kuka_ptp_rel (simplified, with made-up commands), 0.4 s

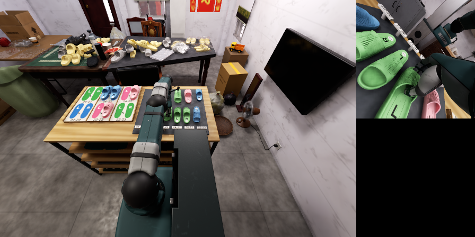R joints 94 76 33 112 171, 15 -553 43, 10 9 -99, -6 99 8, 51, tips 15 13 125, 21 80 126, 4 78 126. Torso joints 599. Base. Head -90 50. Camera -60 96 746, 0 -64 -77, -100 0 0

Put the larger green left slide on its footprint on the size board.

PTP_REL {A1 -0.02, A2 -1.15, A3 0.35, A4 0.58, A5 -0.54}
GRIP(28.4)
SET_thumb({thumb_x 0.5, thumb_y 1.0, thumb_z -0.9})
SET_index({index_x 0.0, index_y -4.3, index_z -0.7})
SET_middle({middle_x 0.0, middle_y -1.8, middle_z -0.6})
